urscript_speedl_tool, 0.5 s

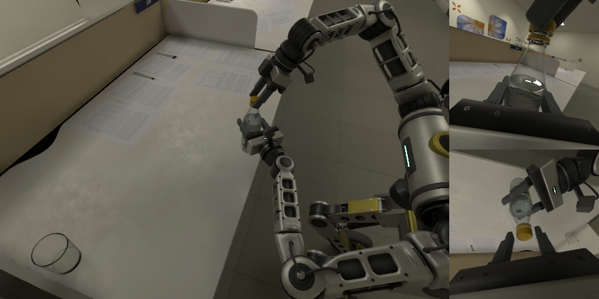R 97 436 585, -47 88 -4, 8 0 -100, 43. L 88 534 603, -40 -7 91, 92 0 40, 57. Camera 1442, 1 75 66, 100 -1 0

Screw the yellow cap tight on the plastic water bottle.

speedl(in_tool([-0.002, -0.002, 0.003, 0.07, 0.48, 0.24]), a=5) # right
rq_move(154) # right
speedl(in_tool([0.000, 0.000, 0.000, 0.00, 0.00, 0.00]), a=5) # left
rq_move(134) # left
